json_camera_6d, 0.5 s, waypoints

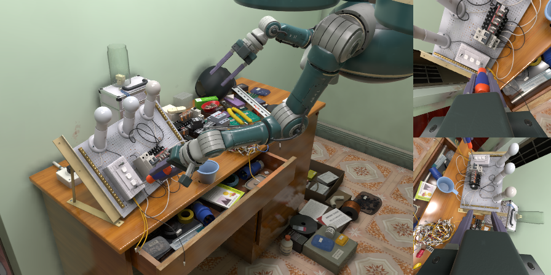R 41 -201 1272, -71 67 23, -69 -72 -2, 42. L -136 105 1078, -65 39 65, 75 45 48, 25. Camera 909, 0 -86 -51
{"right": {"position": [0.041, -0.201, 1.272], "rotation": [-0.151, 0.171, -0.974, -0.691, -0.723, -0.019], "gripper": 0.042}, "left": {"position": [-0.136, 0.105, 1.078], "rotation": [0.103, -0.804, 0.585, 0.755, 0.447, 0.481], "gripper": 0.025}}

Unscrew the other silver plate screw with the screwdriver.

{"right": {"position": [0.040, -0.201, 1.273], "rotation": [-0.152, 0.172, -0.973, -0.691, -0.722, -0.020], "gripper": 0.042}, "left": {"position": [-0.138, 0.106, 1.078], "rotation": [-0.665, -0.705, -0.248, 0.380, -0.604, 0.700], "gripper": 0.000}}
